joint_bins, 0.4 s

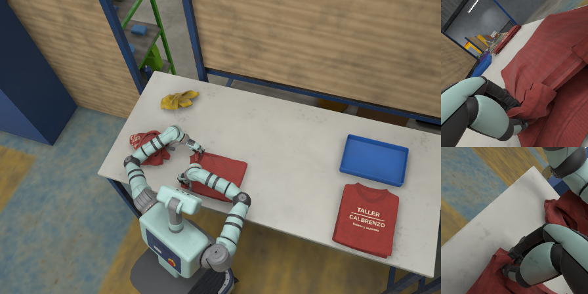R joints 101 6 -70 88 106 -73 16, 332 229 879, 3 -9 -100, -26 96 -9, 1, tips 13 34 103, 17 47 105, 3 49 104. L joints 37 71 -12 97 135 -80 -28, 524 300 880, 8 -22 -97, -35 91 -24, 4, tips 13 -32 104, 18 -49 105, 3 -49 105. Torso joints 157. Base. Camera -146 -673 2877, 33 39 -86, 64 -76 -9

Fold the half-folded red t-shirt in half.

126 127 127 127 125 129 127 0 128 128 128 128 128 128 128 128 128 133 130 121 130 119 127 136 0 128 128 128 128 128 128 128 128 128 128 128 128 128
